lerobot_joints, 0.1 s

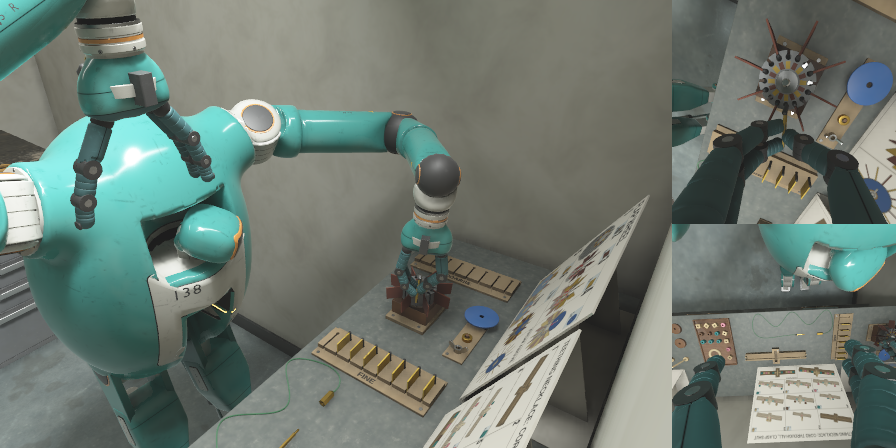R joints 119 63 -45 114 135 -115 5, 270 -140 436, 0 1 -100, 0 100 1, 126, tips 0 -75 146, 12 74 147, -12 74 147. L joints 62 71 -45 113 -91 97 74, 405 279 108, -8 -2 -100, 93 35 -8, 0, tips 0 6 144, 12 -6 146, -12 -6 146. Torso joints 472. Base. Camera 742 -399 660, -54 69 -48, 79 61 -2
{"right_j1.pos": 118.8, "right_j2.pos": 63.1, "right_j3.pos": -44.8, "right_j4.pos": 114.0, "right_j5.pos": 134.6, "right_j6.pos": -115.1, "right_j7.pos": 4.7, "right_grip.pos": 100, "right_thumb_x.pos": 0.0, "right_thumb_y.pos": -74.9, "right_thumb_z.pos": 145.6, "right_index_x.pos": 11.5, "right_index_y.pos": 73.6, "right_index_z.pos": 146.7, "right_middle_x.pos": -11.5, "right_middle_y.pos": 73.6, "right_middle_z.pos": 146.7, "left_j1.pos": 61.9, "left_j2.pos": 71.5, "left_j3.pos": -45.4, "left_j4.pos": 112.9, "left_j5.pos": -91.1, "left_j6.pos": 97.1, "left_j7.pos": 74.0, "left_grip.pos": 0, "left_thumb_x.pos": 0.0, "left_thumb_y.pos": 6.3, "left_thumb_z.pos": 144.2, "left_index_x.pos": 11.5, "left_index_y.pos": -6.5, "left_index_z.pos": 146.0, "left_middle_x.pos": -11.5, "left_middle_y.pos": -6.4, "left_middle_z.pos": 146.0, "t1.pos": 472.3, "forward.pos": 0.0, "left.pos": 0.0, "turn_left.pos": 0.0}

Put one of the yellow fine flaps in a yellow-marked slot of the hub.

{"right_j1.pos": 118.8, "right_j2.pos": 63.1, "right_j3.pos": -44.8, "right_j4.pos": 114.0, "right_j5.pos": 134.6, "right_j6.pos": -115.1, "right_j7.pos": 4.8, "right_grip.pos": 100, "right_thumb_x.pos": 0.0, "right_thumb_y.pos": -74.9, "right_thumb_z.pos": 145.6, "right_index_x.pos": 11.5, "right_index_y.pos": 73.6, "right_index_z.pos": 146.8, "right_middle_x.pos": -11.5, "right_middle_y.pos": 73.6, "right_middle_z.pos": 146.8, "left_j1.pos": 61.6, "left_j2.pos": 71.5, "left_j3.pos": -45.4, "left_j4.pos": 113.1, "left_j5.pos": -91.3, "left_j6.pos": 96.9, "left_j7.pos": 74.0, "left_grip.pos": 0, "left_thumb_x.pos": 0.0, "left_thumb_y.pos": -22.3, "left_thumb_z.pos": 124.3, "left_index_x.pos": 11.5, "left_index_y.pos": 18.5, "left_index_z.pos": 132.0, "left_middle_x.pos": -11.5, "left_middle_y.pos": 17.7, "left_middle_z.pos": 131.9, "t1.pos": 472.3, "forward.pos": -0.1, "left.pos": 0.2, "turn_left.pos": 0.0}
